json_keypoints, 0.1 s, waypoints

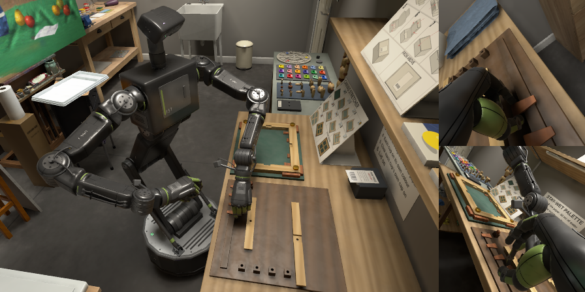R 384 -222 151, 8 50 -86, 14 85 51, 36, tips 15 22 124, 24 72 125, 6 72 125, -10 40 66, -22 39 59. L 507 -112 35, 0 0 -100, -51 86 0, 9, tips 15 -30 124, 15 -64 125, 7 -44 69, -10 -41 61, -21 -40 55. Base. Camera 933 -697 926, -52 60 -61, 77 64 -3
{"right": {"points": [374.5, -282.6, 254.8, 379.7, -246.0, 137.2, 387.4, -198.7, 165.5], "thumb": [15.1, 21.6, 124.0], "index": [23.7, 72.5, 125.1], "middle": [6.0, 72.2, 125.2], "ring": [-10.0, 40.2, 65.7], "little": [-21.7, 38.9, 59.3]}, "left": {"points": [506.6, -112.9, 154.9, 499.3, -99.9, 35.0, 513.9, -124.8, 34.9], "thumb": [15.1, -30.1, 124.1], "index": [15.0, -64.2, 125.2], "middle": [6.6, -43.9, 68.7], "ring": [-9.7, -41.3, 60.8], "little": [-21.5, -40.3, 55.3]}, "base": [0.0, 0.0, 0.000]}

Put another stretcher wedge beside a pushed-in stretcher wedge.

{"right": {"points": [374.5, -282.2, 254.8, 379.7, -245.6, 137.2, 387.4, -197.8, 165.9], "thumb": [15.0, 21.7, 124.0], "index": [23.7, 72.7, 125.1], "middle": [6.0, 72.9, 125.2], "ring": [-10.0, 40.3, 65.8], "little": [-21.4, 38.9, 59.4]}, "left": {"points": [522.3, -99.9, 164.9, 516.9, -91.0, 45.0, 527.1, -108.2, 44.9], "thumb": [15.1, -33.9, 123.4], "index": [15.1, -60.1, 124.3], "middle": [6.5, -43.8, 68.6], "ring": [-9.9, -40.3, 61.0], "little": [-20.9, -39.9, 55.5]}, "base": [0.1, -0.4, 0.000]}
